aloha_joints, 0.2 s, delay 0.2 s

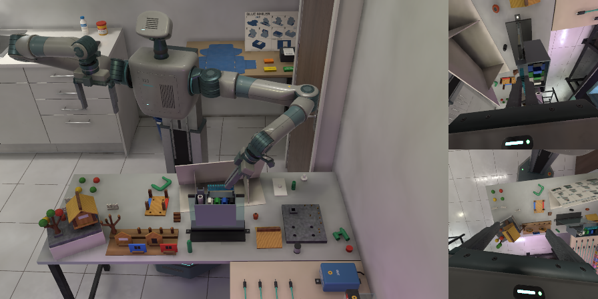R joints 129 34 -88 115 -51 97 -96, 425 -120 584, 0 0 -100, 0 100 0, 128. L joints 81 90 -85 118 -68 67 128, 445 414 297, 11 -49 -86, 97 26 -2, 9. Torso joints 811. Base. Camera 1633 743 1491, -74 -22 -63, -26 96 -2
[1.408, 1.577, -1.478, 2.068, -1.183, 1.174, 2.227, 0.07, 2.245, 0.587, -1.533, 1.999, -0.884, 1.693, -1.673, 1.00, 0.811, 0.000, 0.000, 0.000]

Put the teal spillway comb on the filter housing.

[1.399, 1.576, -1.485, 2.064, -1.188, 1.161, 2.219, 0.00, 2.245, 0.587, -1.533, 1.999, -0.884, 1.693, -1.673, 1.00, 0.811, 0.000, 0.000, 0.000]
